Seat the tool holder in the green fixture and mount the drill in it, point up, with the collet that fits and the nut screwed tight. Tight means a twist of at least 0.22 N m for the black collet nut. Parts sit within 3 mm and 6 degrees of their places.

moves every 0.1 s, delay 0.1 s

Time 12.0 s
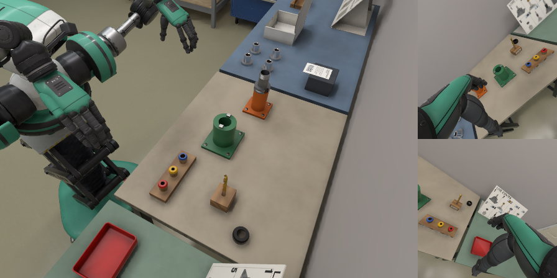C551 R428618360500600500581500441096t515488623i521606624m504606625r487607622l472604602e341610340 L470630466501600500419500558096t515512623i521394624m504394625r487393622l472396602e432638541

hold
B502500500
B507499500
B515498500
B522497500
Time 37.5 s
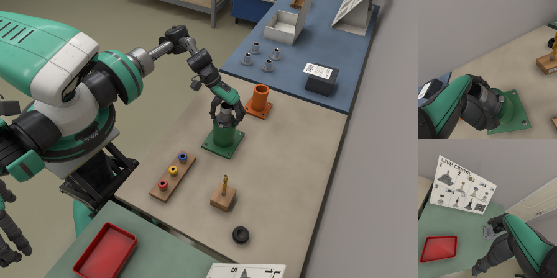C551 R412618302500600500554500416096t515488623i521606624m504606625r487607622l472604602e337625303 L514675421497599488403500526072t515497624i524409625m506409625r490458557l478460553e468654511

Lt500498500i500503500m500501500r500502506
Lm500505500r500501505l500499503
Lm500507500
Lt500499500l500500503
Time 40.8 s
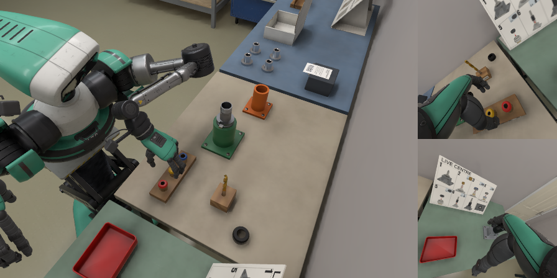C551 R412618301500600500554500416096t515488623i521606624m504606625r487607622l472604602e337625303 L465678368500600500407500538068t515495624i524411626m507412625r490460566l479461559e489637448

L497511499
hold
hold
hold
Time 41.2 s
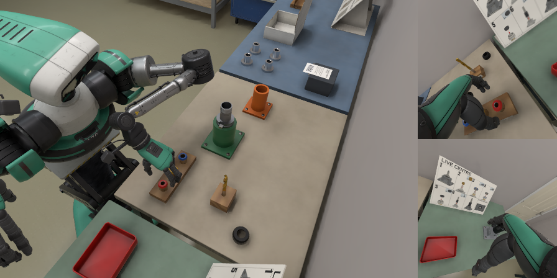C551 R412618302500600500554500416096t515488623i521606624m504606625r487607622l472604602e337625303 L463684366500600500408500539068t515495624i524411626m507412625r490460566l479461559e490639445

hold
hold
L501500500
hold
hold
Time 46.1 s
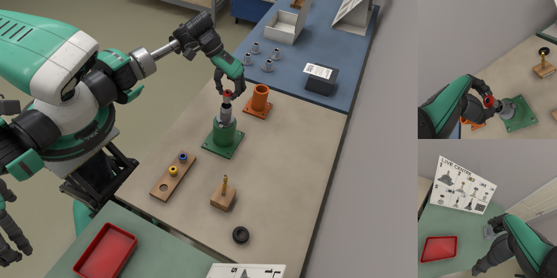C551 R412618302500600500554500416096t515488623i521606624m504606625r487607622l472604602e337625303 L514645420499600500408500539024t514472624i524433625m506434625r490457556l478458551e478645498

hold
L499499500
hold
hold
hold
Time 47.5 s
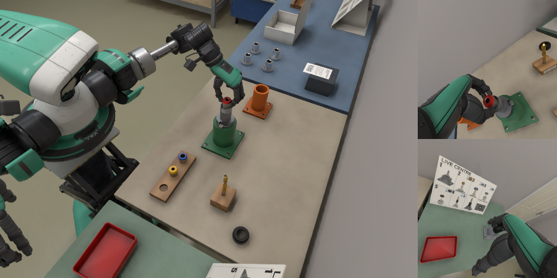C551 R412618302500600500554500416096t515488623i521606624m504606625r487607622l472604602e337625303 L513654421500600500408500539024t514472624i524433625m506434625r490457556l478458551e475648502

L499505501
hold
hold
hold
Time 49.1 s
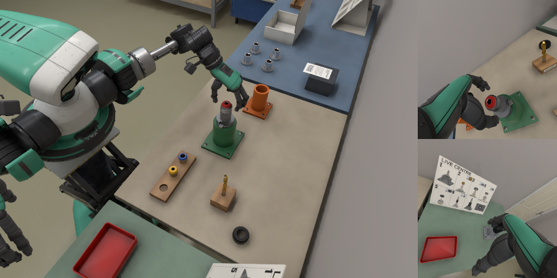C551 R412618302500600500554500416096t515488623i521606624m504606625r487607622l472604602e337625303 L513656421500600500408500539068t515493624i524413625m507408624r490459563l478460556e475649503

Lr500500502
hold
Lr500501501l500500501
Lr500501501
L500493500
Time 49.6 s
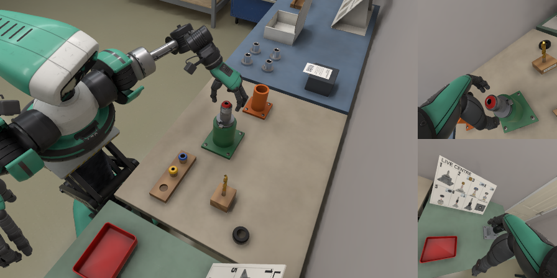C551 R412618302500600500554500416096t515488623i521606624m504606625r487607622l472604602e337625303 L513656421500600500408500539068t515495624i524412625m506412625r490459565l478460558e475649503

L500481499l501501501
L501471493e509486484
L502464481500499500500e515480474
L503462471e517475465
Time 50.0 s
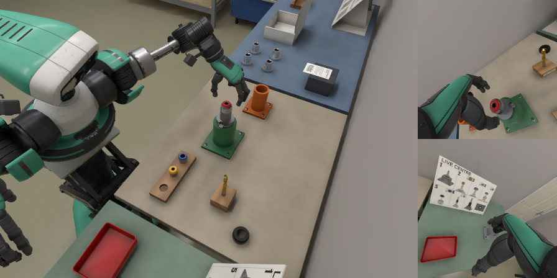C551 R412618302500600500554500416096t515488623i521606624m504606625r487607622l472604602e337625303 L514646419500600500408500539068t515495624i524412625m506412625r490460566l479461559e477646500

L504463466500499499500
L504466462500499499500
L504472458500499500500
L505483455500499500500
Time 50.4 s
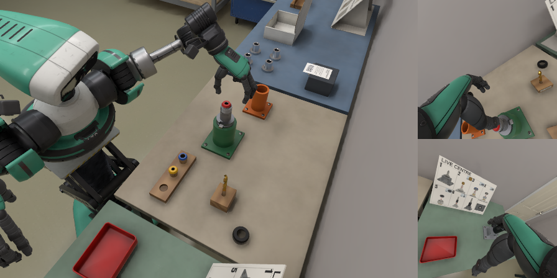C551 R412618302500600500554500416096t515488623i521606624m504606625r487607622l472604602e337625303 L516631403499600500407499537068t515495624i524412625m506412625r490460566l479461559e484635483

L505497453500498499500
L505511453
L505522456499499499500
L505530460e504505476
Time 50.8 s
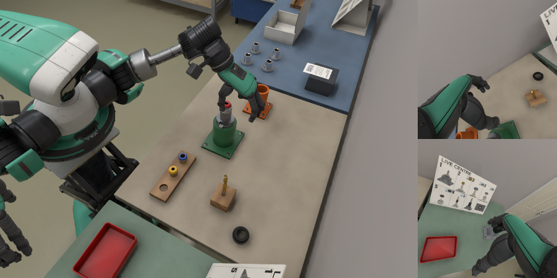C551 R412618301500600500554500416096t515488623i521606624m504606625r487607622l472604602e337625303 L518631383499600501406499535068t515495624i524412625m506412625r490460566l479461559e487629464

L504535462499499500500e503506479
L504536463
L504536463
L504536463499499499500
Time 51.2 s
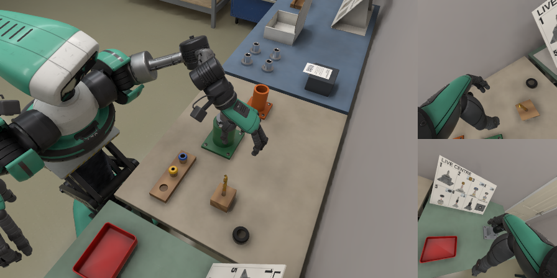C551 R412618302500600500554500416096t515488623i521606624m504606625r487607622l472604602e337625303 L520646366499600500406499534068t515495624i524412625m506412625r490460566l479461559e488631453

L504536464
L504535464
L504535464500499500500
L504536463e494512468
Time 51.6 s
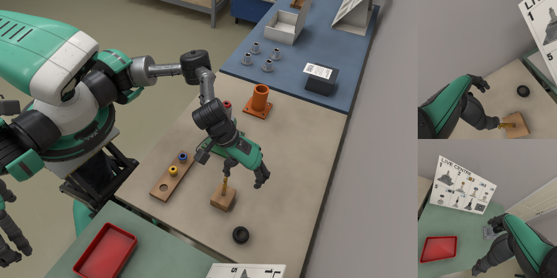C551 R412618302500600500554500416096t515488623i521606624m504606625r487607622l472604602e337625303 L522661349500600500406500533068t515495624i524412625m506412625r490460566l479461559e488637441

L503536463499499500500e492511468
L504536464e490513468
L504535465499499499500
L503534472
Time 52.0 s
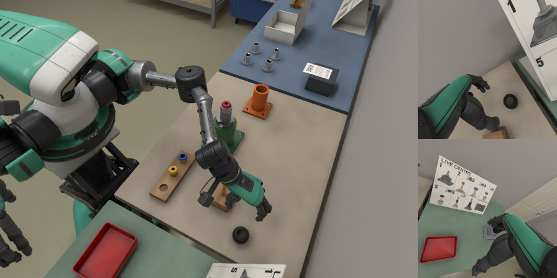C551 R412618302500600500554500416096t515488623i521606624m504606625r487607622l472604602e337625303 L524677333499600501405499532068t515495624i524412625m506412625r490460566l479461559e484642426

L502529484
L501520494
L501509499
hold
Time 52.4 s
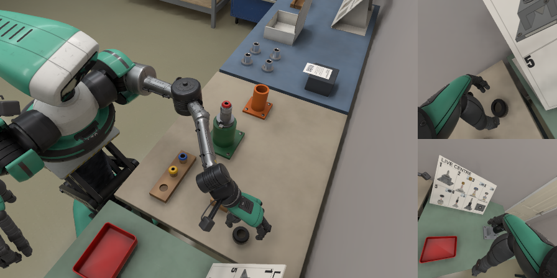C551 R412618301500600500554500416096t515488623i521606624m504606625r487607622l472604602e337625303 L525688327500600500405500531068t515495624i524412625m506412625r490460566l479461559e481648418

hold
hold
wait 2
L501500501
hold
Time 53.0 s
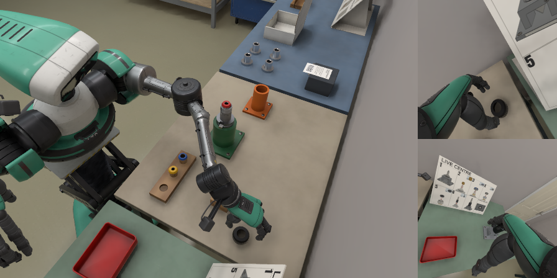C551 R412618302500600500554500416096t515488623i521606624m504606625r487607622l472604602e337625303 L525688327500600500405500531068t515495624i524412625m506412625r490460566l479461559e481648418

hold
hold
L498509502t500498500i500501500
L496519504t500493500i499504500m500503500l500500499
L497522504t500497500i500503500m500502500l500499500
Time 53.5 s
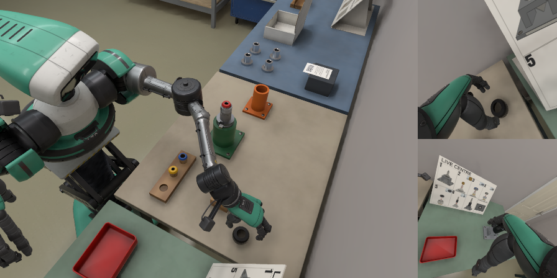C551 R412618302500600500554500416096t515488623i521606624m504606625r487607622l472604602e337625303 L525689327500600500405500531068t515494624i524412625m506412625r490460566l479461559e482649418

L499520502t500495500i500503500m500503500
L500519501t500501500m500502500l500500501e501505501
L499516500
L499509500
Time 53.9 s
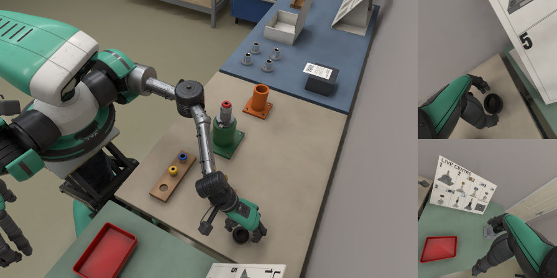C551 R412618302500600500554500416096t515488623i521606624m504606625r487607622l472604602e337625303 L524699328500600500405500531059t515489624i524416625m506415625r490460566l479460559e483653420

hold
hold
hold
L500499500t500495500i500505500m500505500
hold
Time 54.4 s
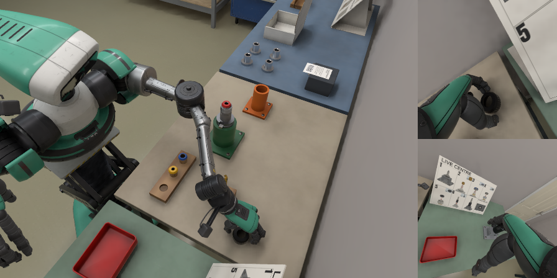C551 R412618302500600500554500416096t515488623i521606624m504606625r487607622l472604602e337625303 L524701328500600500405500531060t515491624i524416625m506416625r490460566l479461560e483654420

Lt500495500i500505500m500505500
Lt500496500i500505500m500505500
Lt500496500i500505500m500505500
Lt500501500i500505500m500505500
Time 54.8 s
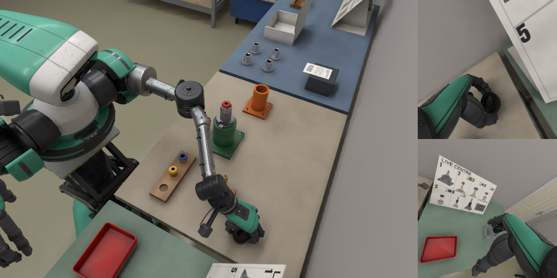C551 R412618302500600500554500416096t515488623i521606624m504606625r487607622l472604602e337625303 L524701328500600500405500531048t515486624i524423625m506423625r490460566l479461560e483654420

Li500499500m500505500
Lt500492499i499503500m500503499l500500499
Lt501482497i499506499m500505498r500500497l500500497
Lt501475495i499510498m500508497l501500497
L500493500500498500500t501478496r500500497
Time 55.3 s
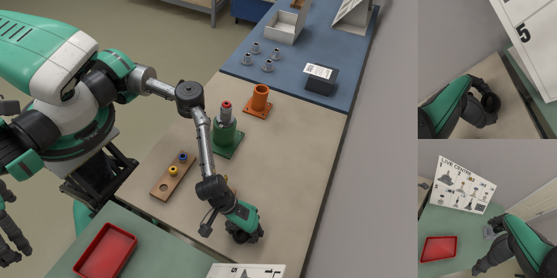C551 R412618302500600500554500416096t515488623i521606624m504606625r487607622l472604602e337625303 L524701328500600500405500531044t515484624i523425625m506425625r490460565l479461559e483654420

L500481500500496500500t501478496i499512498m500511497r500500497l501499497
L500468500500493500500
L500460501500491500500r500500497l500500498
L500456500500491500500t502478496r499500497l500500498
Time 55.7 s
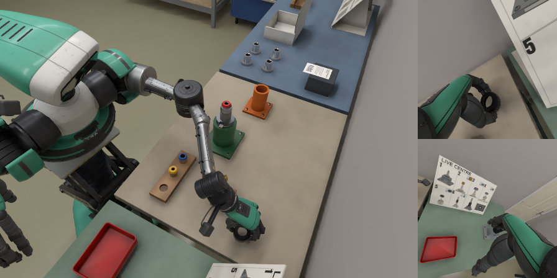C551 R412618302500600500554500416096t515488623i521606624m504606625r487607622l472604602e337625303 L524694328500600500403500525043t515483624i524425625m507425625r491460561l479460555e482651418

L500456500500491500500
L499456503500490500500r500499498l500499498
L499457510500490499500e491476495
L499460520501489499500
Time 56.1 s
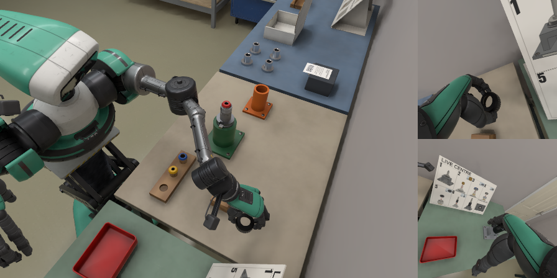C551 R412618301500600500554500416096t515488623i521606624m504606625r487607622l472604602e337625303 L524675329499600500401499511043t515483624i524425625m507425625r490460558l479460553e477642413

L498465531500489500500r499499499l500499499
L496473540500490500500
L496480546501490500500
L496484549501490501500m499511497r500499499
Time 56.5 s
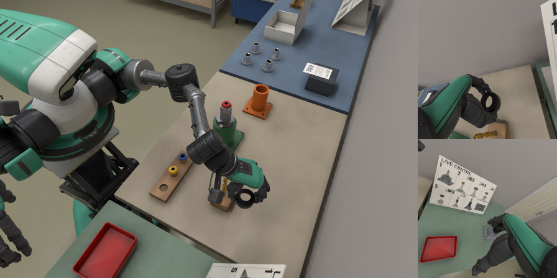C551 R412618301500600500554500416096t515488623i521606624m504606625r487607622l472604602e336624303 L523660341501600499400501495043t515483624i524425625m507425625r490459557l478459552e480635421

Re500500501 L495485550500490501500e513491540
L494484550500491500500e508484543
L495485550501491501500e502479543
L495484550501491501500e496474542
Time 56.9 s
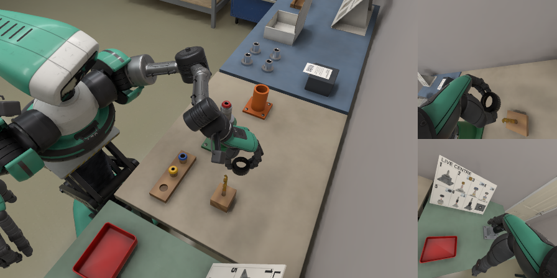C551 R412618301500600500554500416096t515488623i521606624m504606625r487607622l472604602e336624303 L520654362501600499402501480043t515483624i524425625m506425625r490458556l478458551e486630439

L495486551501490501500e492474543
L495487551501490501500e490478542
L495489551501491501500e488481542
L495493552501491501500e490491541
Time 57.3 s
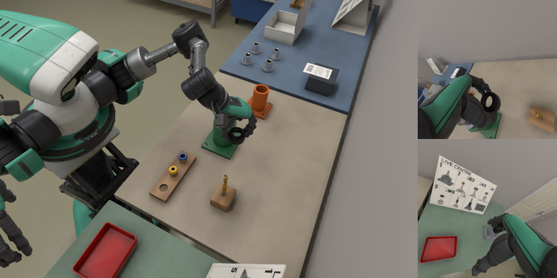C551 R412618302500600500554500416096t515488623i521606624m504606625r487607622l472604602e336624303 L518647384501600499406501467043t515483624i524425625m506425625r490458556l478458551e483620458

L495495552501490501500e493501540
L495499552501490501500e494507539
L495501551501491501500e489504540
L495504544501492501500e487501534
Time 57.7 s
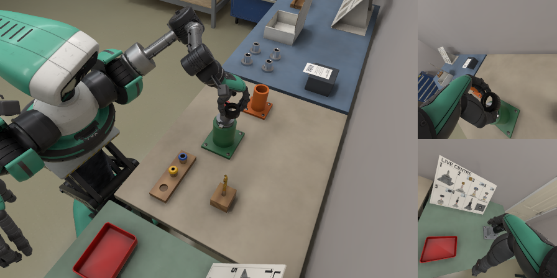C551 R412618302500600500554500416096t515488623i521606624m504606625r487607622l472604602e336624303 L516645406501600499412500453043t515483624i524425625m506425625r490458556l478458551e479619476

L496507533501493500500e490502525
L497507519501495500500e494502514
L499504507
hold
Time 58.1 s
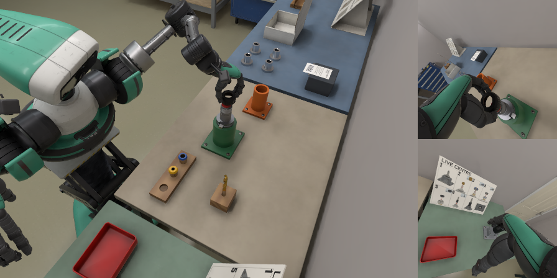C551 R412618302500600500554500416096t515488623i521606624m504606625r487607622l472604602e336624303 L514648421501600500417500445043t515483624i524425625m506425625r490458556l478458551e475620487

hold
hold
hold
L497506499
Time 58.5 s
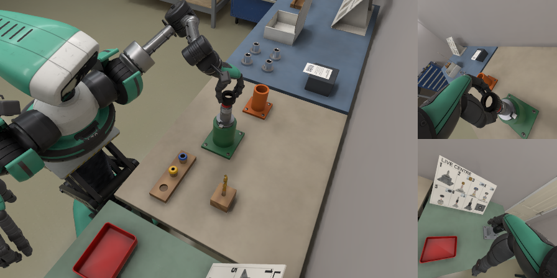C551 R412618302500600500554500416096t515488623i521606624m504606625r487607622l472604602e336624303 L514648421500600500417500444043t515483624i524425625m506425625r490458556l478458551e475620487

L496513498
L497514499
L499511500
L499510500
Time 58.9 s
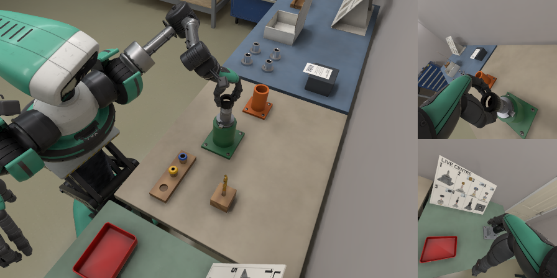C551 R412618302500600500554500416096t515488623i521606624m504606625r487607622l472604602e336624303 L513653420500600500417500445043t515483624i524425625m506425625r490458556l478458551e475622488

L500509500
L500506500
hold
hold
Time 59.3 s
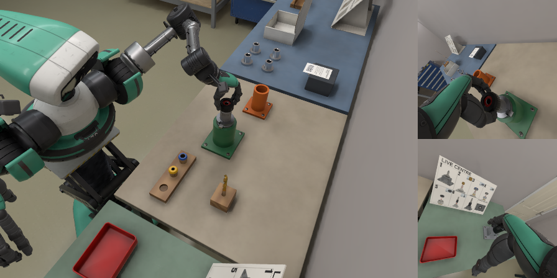C551 R412618302500600500554500416096t515488623i521606624m504606625r487607622l472604602e336624303 L513656421500600500417500444043t515483624i524425625m506425625r490458556l478458551e476623488

hold
L499501499500520501500
L499501499500541501500e500535528
L500501500499549500500
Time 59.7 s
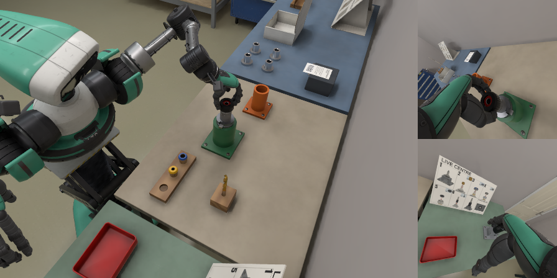C551 R412618301500600500554500416096t515488623i521606624m504606625r487607622l472604602e336624303 L513656420500600500407500462043t515482624i523424625m506425625r490458556l478458551e476625491

L500501501499550500500
L500501500500550500500
L500501500500550500500
L500501500499550500500
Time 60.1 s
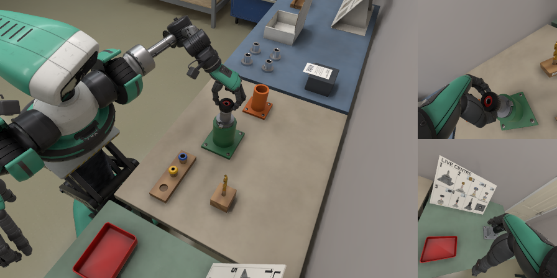C551 R412618302500600500554500416096t515488623i521606624m504606625r487607622l472604602e336624303 L514657421500600501406499534043t516483624i523424625m506425625r490458556l478458551e473641504

L500501501499550500500t500479495r500499499
L500500501499550500500
L500501501499549501500
L501500501499549501500
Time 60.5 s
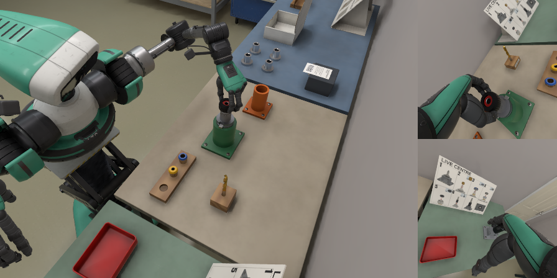C551 R412618301500600500554500416096t515488623i521606624m504606625r487607622l472604602e336624303 L514657421500600500454500589042t516482624i524424625m506425625r490457556l478458551e470648508

L501500501499550500500
L501500502499550500500
L501500502500549500500t499479496i499513498
L501500502500549500500
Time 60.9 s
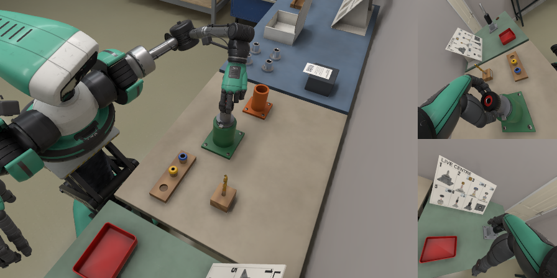C551 R412618301500600500554500416096t515488623i521606624m504606625r487607622l472604602e336624303 L514657421500600500526500597042t516482624i524424625m506425625r490457556l478458551e475644502

L501500502500547501500e517484467
L501500501500530501500
hold
L501500502500502500500
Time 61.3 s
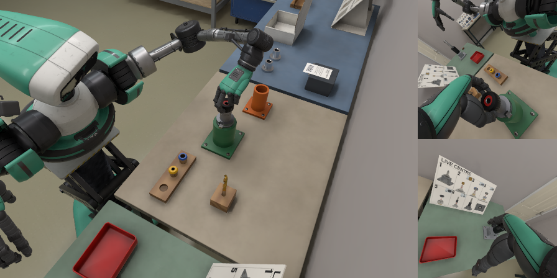C551 R412618301500600500554500416096t515488623i521606624m504606625r487607622l472604602e336624303 L514657420500600500572500570042t515482624i524424626m506424625r490457556l478458551e481639490

hold
hold
Lt500485497i499511498m501509498
L501501502500499500500t500495499i500504499m500503499
L501501502500498500500t500501500i500499500m500499500
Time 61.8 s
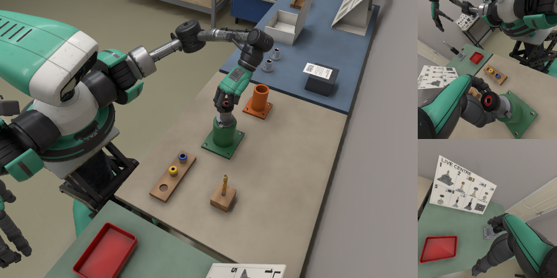C551 R412618301500600500554500416096t515488623i521606624m504606625r487607622l472604602e336624303 L514657420500600500572500570043t515482624i524424626m506424626r490457556l478458551e482639490

L501500502500495500500t500501500i500499500
L501500501501478500500t500502500i500498500m500499500
L500501501501459499500t500502500i500498500m500499500
L500500501500449499500t500506500i500495500m500495500r500501501l500501501
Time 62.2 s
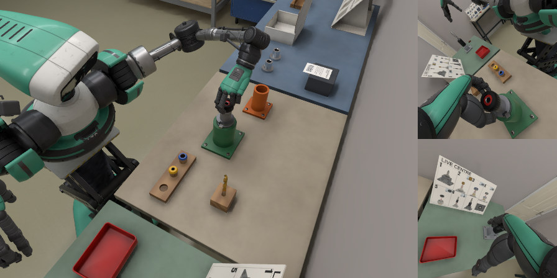C551 R412618301500600500554500416096t515488623i521606624m504606625r487607622l472604602e336624303 L514657421499600501553499585048t515484624i524420626m506421626r490457556l478458551e480640493

L500499501499447499500i499495500m500494499r500501502l500501504
L500499500499446499500i499498500m500496499r500502506l500501503
L500499500500446500500m500499500r500501504l501501505
L500499500500446499500i500501500m500501500l501501504
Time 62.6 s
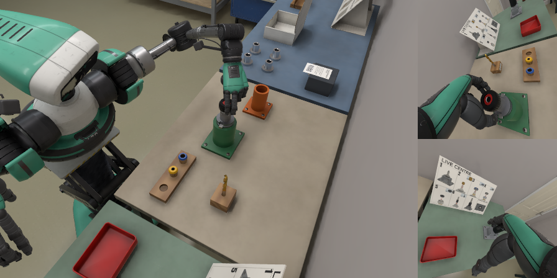C551 R412618302500600500554500416096t515488623i521606624m504606625r487607622l472604602e336624303 L514657421499600501476499597058t515489624i523416626m506416625r490459560l478460554e472647506

L500499499500446499500r500502503l501501504
L499499499500447499500r500502503e502490495
L499500499500447499500r500501503
L499499499501446499500r500500502l500500501
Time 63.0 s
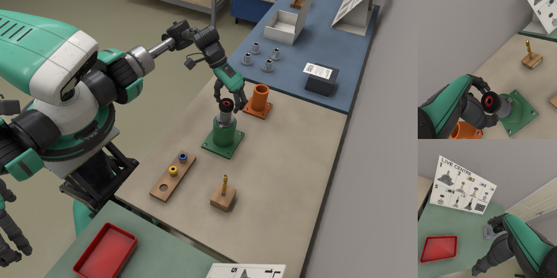C551 R412618302500600500554500416096t515488623i521606624m504606625r487607622l472604602e336624303 L514657421499600500413500550057t515489624i523417626m506417625r490461563l479461559e471647507

L499500499501446500500e516471471
L499500499501446500500r500499501
L499499499501447500500r500499501e511463463
L499499499502451500500e500452465
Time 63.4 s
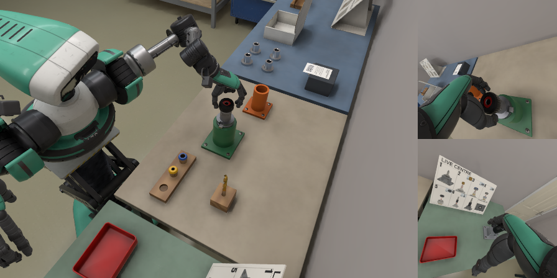C551 R412618302500600500554500416096t515488623i521606624m504606625r487607622l472604602e336624303 L514657420500600498404499471057t515489624i523417626m506417625r490460565l479461560e477636496

L499499500502455500500e490446467
L499498502501455500500e485449465
L499498502501451500500e483453459
L500499501501458500500e486466462
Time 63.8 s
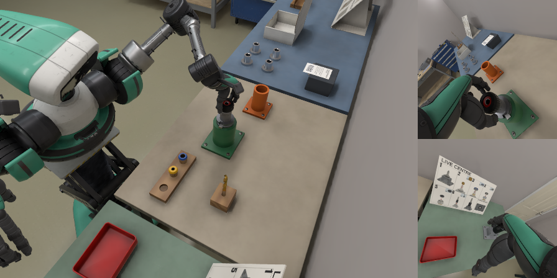C551 R412618302500600500554500416096t515488623i521606624m504606625r487607622l472604602e336624303 L514657420500600499438499422057t515489624i523417626m506417625r490460566l479461560e474615482

L501498500501478499500
hold
L500500501
hold
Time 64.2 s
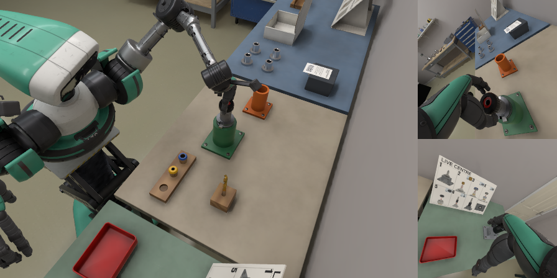C551 R412618301500600500554500416096t515488623i521606624m504606625r487607622l472604602e336624303 L514657420501600500473501404057t515489624i523417626m506417625r490460566l479461560e471607472

hold
hold
L499500499
L499500499
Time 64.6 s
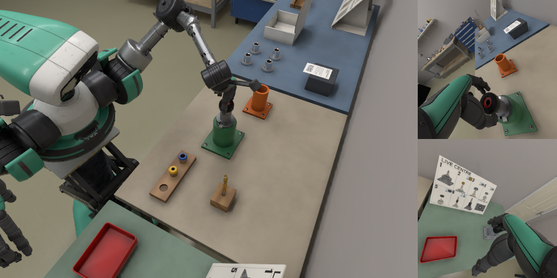C551 R412618302500600500554500416096t515488623i521606624m504606625r487607622l472604602e336624303 L514657420500600500472501404057t515489624i523417626m506417625r490460566l479461560e471607472

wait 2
Lt500495500i500505500m500505500
hold
Lt500495500m500505500
Lt500496500i500505500m500505500
